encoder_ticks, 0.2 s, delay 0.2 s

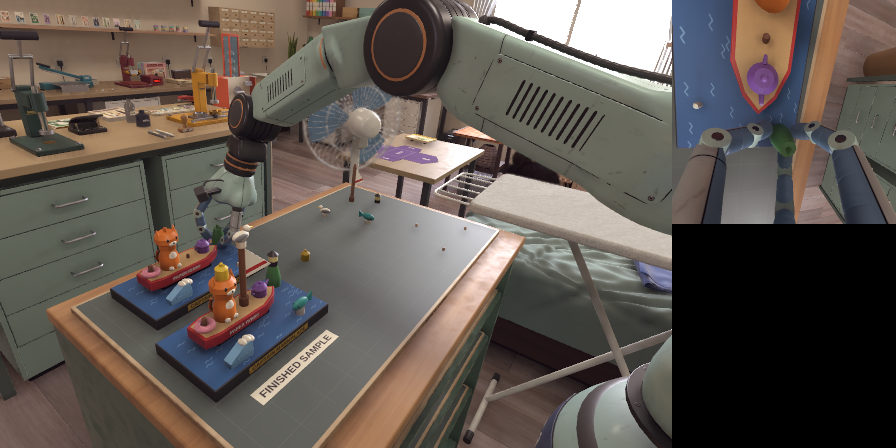R joints 7 62 53 19 50 1, 723 -25 52, 24 21 -95, 93 -33 16, 25, tips 0 -23 145, 15 9 146, -17 11 145. Torso joints 313. Base. Camera 136 399 433, 52 -73 -44, -80 -60 6
2123,2751,2647,2264,2614,2054,25,0,-23,145,15,9,146,-17,11,145,313,0,0,2048

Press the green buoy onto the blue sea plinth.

2129,2701,2692,2246,2608,2037,37,0,-28,146,24,14,146,-23,13,146,313,0,0,2048
